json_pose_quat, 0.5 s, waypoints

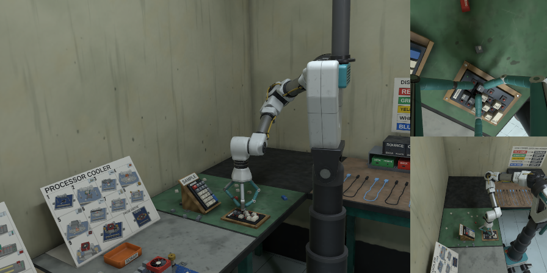R 363 -145 12, 0 1 -100, -99 16 0, 23, tips 0 -18 167, 16 9 167, -16 9 167. Base. Camera -156 1266 724, 42 -88 -24, -91 -42 -6
{"arm": {"position": [0.363, -0.145, 0.012], "rotation": [0.001, -0.647, 0.762, 0.003], "gripper": 0.023, "thumb": [0.000, -0.018, 0.167], "index": [0.016, 0.009, 0.167], "middle": [-0.016, 0.009, 0.167]}, "base": [0.000, 0.000, 0.000]}

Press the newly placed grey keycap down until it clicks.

{"arm": {"position": [0.358, -0.145, 0.012], "gripper": 0.014, "thumb": [0.000, -0.013, 0.167], "index": [0.012, 0.006, 0.167], "middle": [-0.012, 0.007, 0.167]}}
